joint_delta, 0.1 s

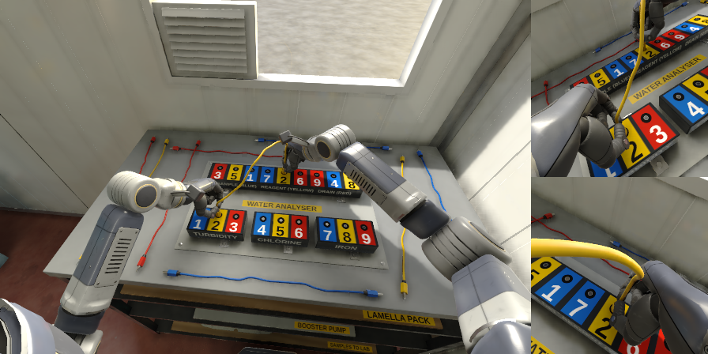R joints 19 63 -68 67 51 -55 39, 638 -2 867, -4 35 -93, 99 17 2, 0, tips 19 39 104, 19 53 106, 7 45 63, -10 43 56, -22 42 51. L joints 66 31 -67 112 46 -80 15, 459 166 867, -4 -34 -94, -98 18 -2, 0, tips 19 -39 104, 19 -54 106, 7 -45 62, -10 -43 56, -22 -42 51. Torso joints 526. Base. Camera 107 7 1388, 68 6 -73, 9 -100 0

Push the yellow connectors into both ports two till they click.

R500488492495494500500500t503525483i506474481m500500500r500500500l500500500 L504493494495494496496501t504475483i506526481m500500500r500500500l500500500 T498 B500500500
